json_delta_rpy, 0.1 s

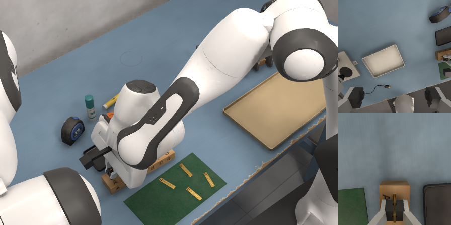R 444 67 64, 1 37 -93, 100 -1 0, 2. L 593 315 337, 7 -8 -99, -26 -96 6, 80. Camera -223 382 1138, 52 -39 -76, -59 -81 1

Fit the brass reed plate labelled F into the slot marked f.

{"right": {"position": {"x": -0.9, "y": -1.6, "z": 12.6}, "grip": 0.00}, "left": {"position": {"x": 0.0, "y": -0.1, "z": 0.0}}}
